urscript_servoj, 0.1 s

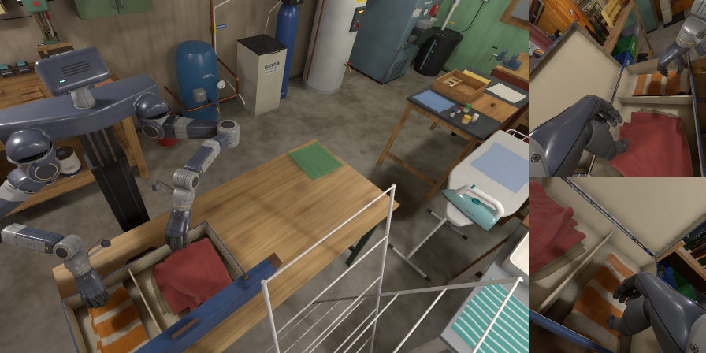R joints 78 57 -114 112 21 -58 53, 439 -236 102, 0 0 -100, 100 -1 0, 31, tips 15 24 124, 21 70 126, 4 70 125, -12 71 121, -27 72 109. L joints 40 91 -87 98 86 -56 9, 504 58 301, 0 0 -100, -64 77 0, 29, tips 15 -24 124, 21 -69 126, 4 -69 126, -13 -70 122, -28 -71 110. Torso joints 648. Base. Camera 1067 -86 1235, -49 47 -73, 62 78 9
servoj([1.3688, 0.9893, -1.9846, 1.9488, 0.3711, -1.0205, 0.9300]) # right
rq_move(174) # right
set_thumb([0.015, 0.024, 0.124]) # right
set_index([0.021, 0.070, 0.126]) # right
set_middle([0.004, 0.070, 0.125]) # right
set_ring([-0.012, 0.071, 0.121]) # right
set_little([-0.027, 0.072, 0.109]) # right
servoj([0.7017, 1.5876, -1.5101, 1.7084, 1.4974, -0.9859, 0.1579]) # left
rq_move(177) # left
set_thumb([0.015, -0.024, 0.124]) # left
set_index([0.021, -0.069, 0.126]) # left
set_middle([0.004, -0.069, 0.126]) # left
set_ring([-0.013, -0.070, 0.122]) # left
set_little([-0.028, -0.071, 0.110]) # left
set_torso([0.648])
set_base([0.000, 0.000, 0.0000])

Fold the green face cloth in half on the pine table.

servoj([1.3389, 1.0404, -1.8983, 2.0022, 0.4595, -1.0916, 0.9129]) # right
rq_move(173) # right
set_thumb([0.015, 0.024, 0.125]) # right
set_middle([0.004, 0.070, 0.126]) # right
set_thumb([0.015, -0.025, 0.125]) # left
set_index([0.021, -0.068, 0.125]) # left
